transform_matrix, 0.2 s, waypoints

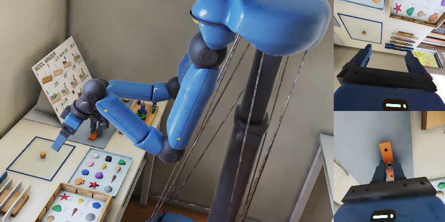R 495 -119 21, 0 0 -100, -99 10 0, 23. L 482 285 247, 43 0 -90, 0 100 0, 94. Base. Camera 31 1371 1071, 10 -86 -50, -97 -20 15
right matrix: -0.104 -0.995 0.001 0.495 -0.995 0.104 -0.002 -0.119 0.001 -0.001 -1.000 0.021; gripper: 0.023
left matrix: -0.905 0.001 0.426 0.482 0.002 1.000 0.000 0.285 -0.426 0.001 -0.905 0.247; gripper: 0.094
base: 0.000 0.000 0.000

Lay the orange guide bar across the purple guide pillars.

right matrix: -0.176 -0.984 0.002 0.494 -0.984 0.176 -0.002 -0.146 0.001 -0.002 -1.000 0.044; gripper: 0.000
left matrix: -0.905 0.001 0.426 0.482 0.002 1.000 0.000 0.285 -0.426 0.001 -0.905 0.248
